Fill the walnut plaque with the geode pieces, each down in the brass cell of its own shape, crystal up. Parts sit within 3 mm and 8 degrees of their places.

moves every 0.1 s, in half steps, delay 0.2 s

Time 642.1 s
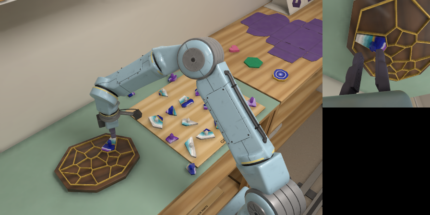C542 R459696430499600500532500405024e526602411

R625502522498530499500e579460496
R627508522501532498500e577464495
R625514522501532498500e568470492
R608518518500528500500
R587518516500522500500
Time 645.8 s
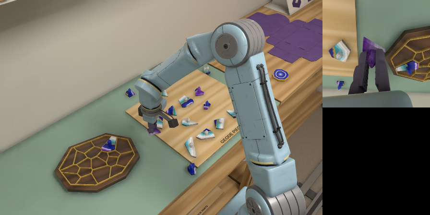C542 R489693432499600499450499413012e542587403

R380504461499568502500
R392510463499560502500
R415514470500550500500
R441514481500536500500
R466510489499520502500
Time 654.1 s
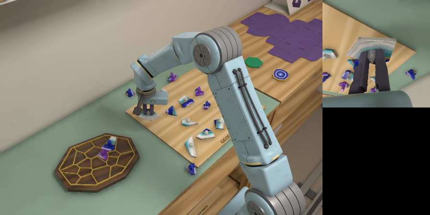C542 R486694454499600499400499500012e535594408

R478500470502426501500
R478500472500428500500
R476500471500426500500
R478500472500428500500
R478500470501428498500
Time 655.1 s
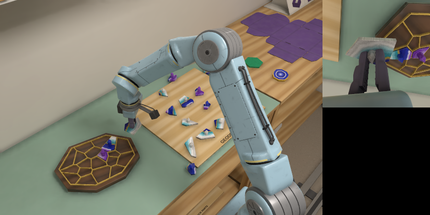C542 R474694438500600499485499401012e535595410

R478504472500432500500
R482508477500440500500
R487512481500454500500
R490514486498468499500
R494510492500480500500
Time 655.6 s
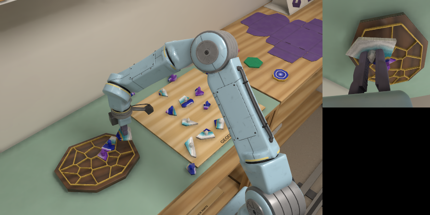C542 R467695430500600499552499415012e533599413

R497504497
R499500497500498500500
hold
hold
R499512502
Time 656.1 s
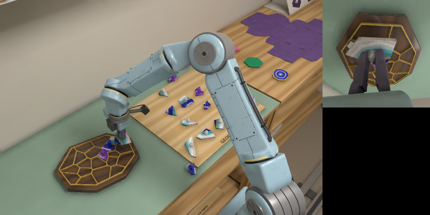C542 R466697428500600499563499422012e533600414

R499524502
R499534502
R500536500
R500534500
R500526500
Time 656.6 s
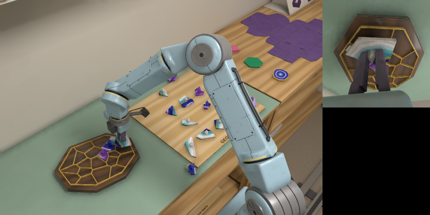C542 R466701428500600499562499422012e531602415

R500518500
R500512500
R500508500
R500506500500500500510
R500504500500500500506
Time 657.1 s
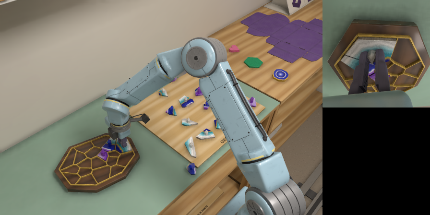C542 R466708428500600499562499422012e529605417

R500502500
hold
hold
hold
R503488499
R503474497
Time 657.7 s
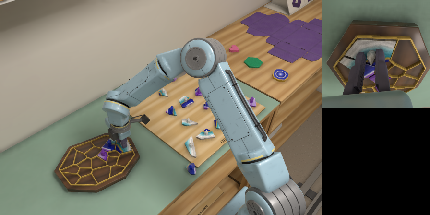C542 R466709428500600499562499422018e528606417

R503458499e518480491
R503450499e520478490
R510454495501508498500e518472483
R522464490503520497506e516468476
R539480483506534496500
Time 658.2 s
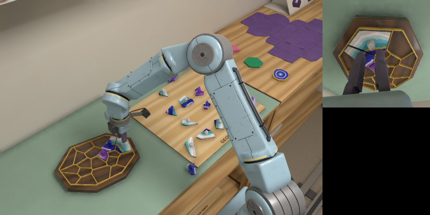C542 R467698427501600499561499420018e533600414

R556492476506546494500
R571500468509558492500
R583502466511566493500
R586500463513570494500
R588500463514572494500
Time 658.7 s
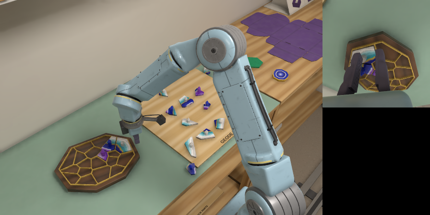C542 R482696421507600504524503403024e537591405

R588506463516572495500
R588512463518572495500
R583518464518570495500
R581524465520566498500
R571526470517556499500
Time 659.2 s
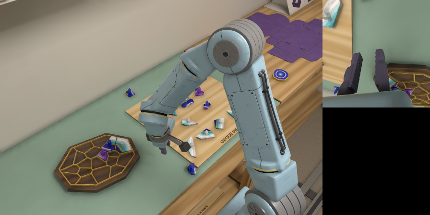C542 R506697411517598512458518411024e540580389

R556524476515546500500
R537520484511532499500
R522514490507518498500
R509506497503508499500
hold
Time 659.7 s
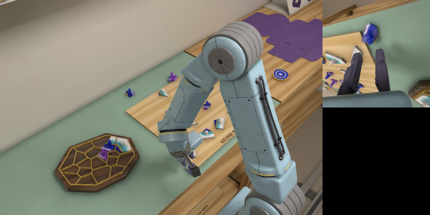C542 R521704405523596516425528440024e537578382

R500500500
hold
R500502500
R502508501498502499500
R506518502496502499500
R507526504
R507528504e480518523
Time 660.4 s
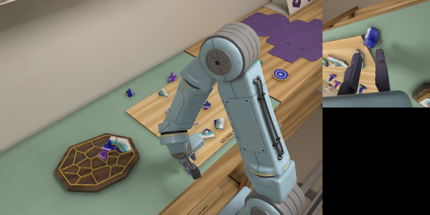C542 R522705405524596516424529442024e536579382

R508526502e481518519
R508524502e479516512
R503516503e483512507
R503510503500500500483e490508505
R503504503e497502501
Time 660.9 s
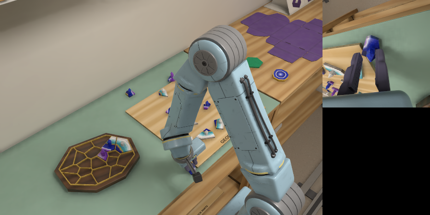C542 R524712405525596514424528442024e530584387

hold
hold
hold
R502486501
R500472500
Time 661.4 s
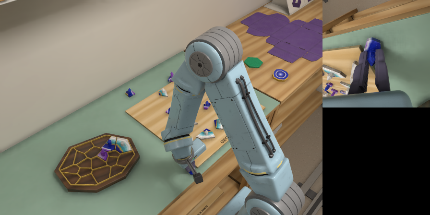C542 R525713406525596514424528442012e529585388

R494454498498496499500
R484442499496492499500
R463436498494484500500
R438440497491472501500
R411454495487460502500
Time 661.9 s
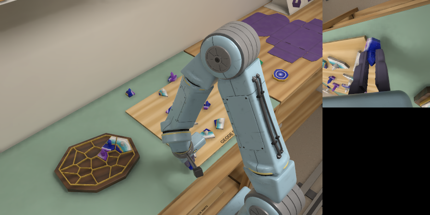C542 R523704406525596514425528439012e538579384

R391470492482450503500
R378486492482444503500
R374498493484442505500
R372502492486440506500
R375502491487442506500
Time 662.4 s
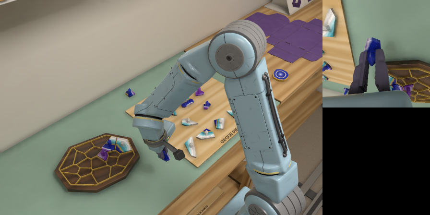C542 R494693404517598509460515410012e536581387

R373500490487442508500e448548544
R374502493489442509500e447554542
R373504495491440510500e440560535
R378506492491442508500
R397510492493452508500
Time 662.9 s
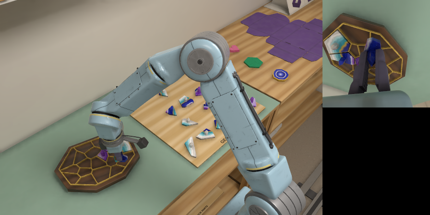C542 R463693402508600504508503400012e524591395

R416516494496462507500
R442516496498474506500
R465514499499482504500
R485506501
hold
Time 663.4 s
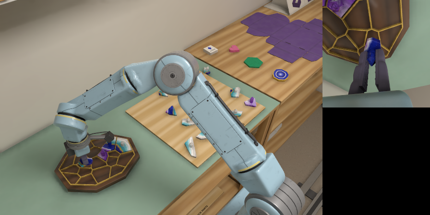C542 R438696400501600500547499412012e510606400

hold
hold
R500512500
R501524498499500502500
R501536498
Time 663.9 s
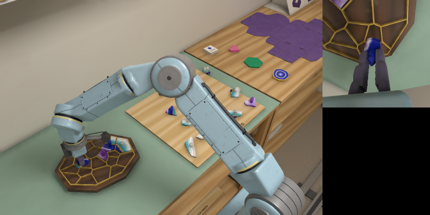C542 R436697400500600500550500414012e509607400

R502540501
R500536500
R500526500
R500520500
R500514500
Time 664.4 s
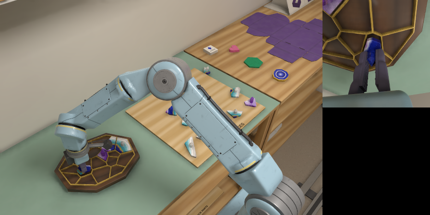C542 R436706400499600499550500414012e506611402

R500508500
R500506500500500500510
R501504498500500500506
R501500498
hold
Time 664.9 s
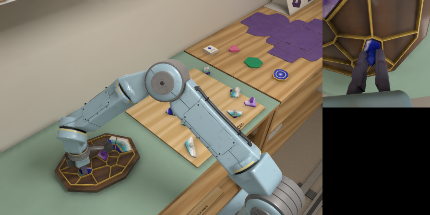C542 R436709400499600499550500414018e505613402

hold
hold
R501488498
R501474498
R503458499
R504450499500502500500
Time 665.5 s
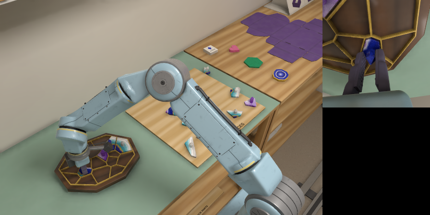C542 R436707399499600499550500414018e505612402

R515452505500508500500
R530464512500520500506e532470504
R554478522498534499500
R576492526498548499500
R596500533501560498500
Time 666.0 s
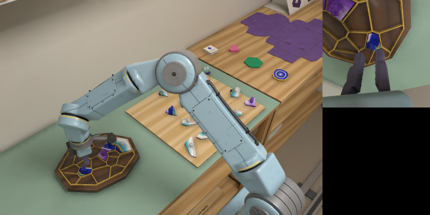C542 R441696401499600499540500409024e512604401

R612502538501570498500
R619500543498576499500
R621500543498576499500
R621500543500574500500
R619500543501574498500
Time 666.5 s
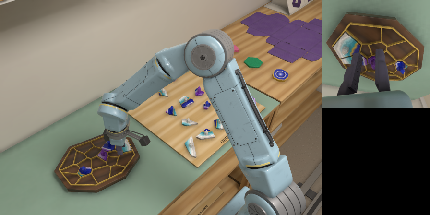C542 R473695412499600499472499404024e533589399

R619502543501576498500
R617508542500576500500
R617514540500574500500
R614520539498570499500
R598524536498562499500
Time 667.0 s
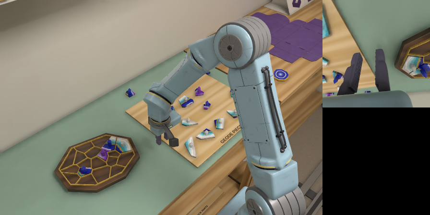C542 R506697424499600500416499446024e547581395

R579522530501550498500e527504515
R551518518501532498500e517504514
R530512510500518500500
R513506504500510500500
R506502502
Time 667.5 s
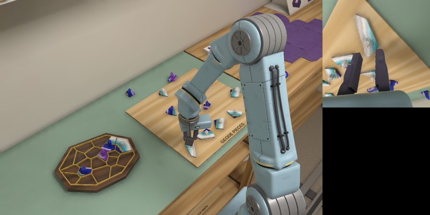C542 R524702430499600500401499483024e553581398

hold
hold
R501508498
R501518496
R501524496
R501526498
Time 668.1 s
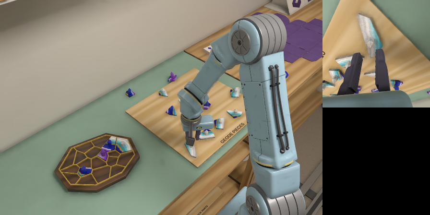C542 R525703431499600500401499486024e554581399

R500524500
R500522500
R502516501
R502510501500500500483
R502504501
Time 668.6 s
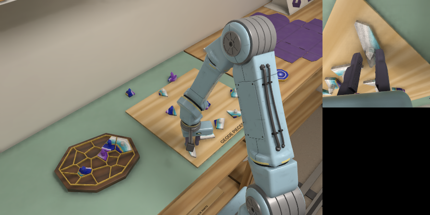C542 R525710430499600500401499486024e550585404

R502500501
hold
hold
R500500500
hold
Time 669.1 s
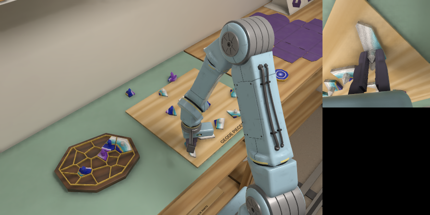C542 R526711430499600500401499486012e550586405

hold
R500488500
R500472500
R496456499500496500500
R486444498500490500500
R468440494500476500500
R450446492498460499500
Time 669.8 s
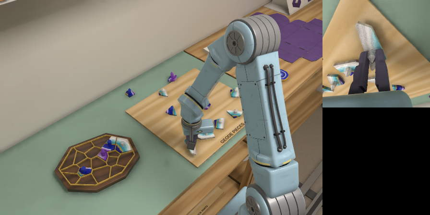C542 R525704430499600500401499484012e554581398

R427462491500444500500
R411480488500434500500
R402492485500426500500
R398498484500422500500
R400500485500422500500
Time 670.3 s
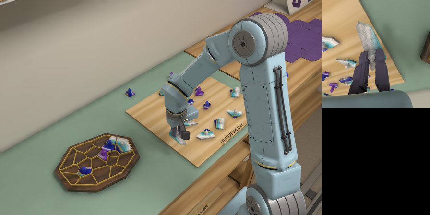C542 R507693428500600499420500440012e550581396

R397500486502422501500e460534533
R399500486501424503500
R400500485499424502500
R398500484500422500500
R400500485502424501500
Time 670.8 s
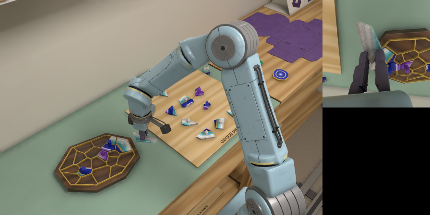C542 R479693423500600499482499402012e538590405

R400500485502424501500
R399500486500424500500
R397500486500422500500
R402500485499424502500
R402502483499424502500
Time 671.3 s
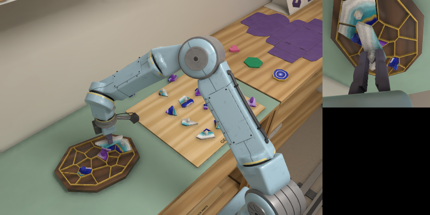C542 R454693419500600500547500412012e524601409

R404506486502426501500
R414510487502434501500
R434514489499448502500
R456514494499466502500
R472510497500478500500
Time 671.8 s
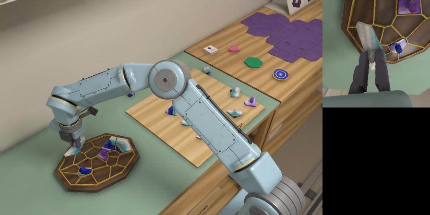C542 R428694415500600500593500463012e505617407

R488506498
hold
hold
R500498500
R500500500
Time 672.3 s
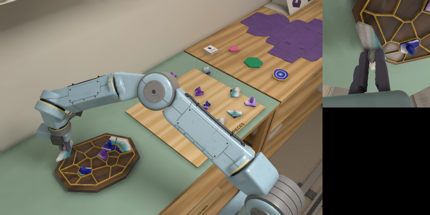C542 R421697414500600499598500481012e500624406

R500510500
R500522500499498502500
R498534499
R501538498e496522513
R499534497
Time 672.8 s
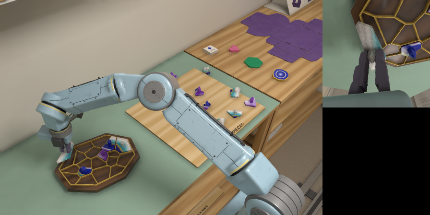C542 R421700414499600499598501482012e500625406

R500526500
R500520500
R500514500
R500508500
R500508500500500500510
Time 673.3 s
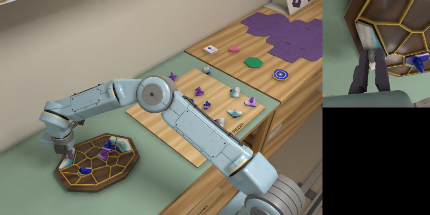C542 R421708414499600499598501482012e499629408

R500504500500500500507
hold
hold
hold
hold
